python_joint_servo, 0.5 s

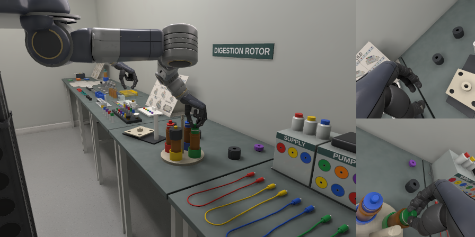R joints 23 87 -110 87 49 -73 101, 560 -103 935, 1 1 -100, 92 -38 0, 5, tips 14 34 124, 24 53 126, 6 55 125, -10 43 56, -22 42 51. L joints 90 92 -94 106 86 -49 9, 451 379 1032, 0 0 -100, -99 15 0, 23, tips 15 -28 124, 24 -66 125, 6 -66 125, -10 -40 66, -22 -39 60. Torso joints 630. Base. Camera 27 -891 1245, 48 83 -29, 87 -50 -1
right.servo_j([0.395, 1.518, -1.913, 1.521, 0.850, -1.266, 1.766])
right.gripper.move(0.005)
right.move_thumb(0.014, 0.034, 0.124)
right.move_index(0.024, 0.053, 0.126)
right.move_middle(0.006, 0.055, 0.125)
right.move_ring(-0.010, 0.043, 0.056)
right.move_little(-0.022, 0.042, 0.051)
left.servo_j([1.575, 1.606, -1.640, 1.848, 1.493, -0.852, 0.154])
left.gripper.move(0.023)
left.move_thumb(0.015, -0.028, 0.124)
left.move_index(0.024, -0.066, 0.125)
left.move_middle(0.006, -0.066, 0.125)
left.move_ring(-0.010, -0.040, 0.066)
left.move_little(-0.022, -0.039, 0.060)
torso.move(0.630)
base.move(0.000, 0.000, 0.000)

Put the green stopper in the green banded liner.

right.servo_j([0.399, 1.524, -1.904, 1.537, 0.854, -1.281, 1.766])
right.gripper.move(0.012)
right.move_thumb(0.014, 0.030, 0.124)
right.move_index(0.024, 0.057, 0.125)
right.move_middle(0.006, 0.060, 0.125)
left.servo_j([1.581, 1.608, -1.637, 1.853, 1.496, -0.853, 0.153])
left.move_index(0.024, -0.065, 0.125)
left.move_little(-0.021, -0.039, 0.060)
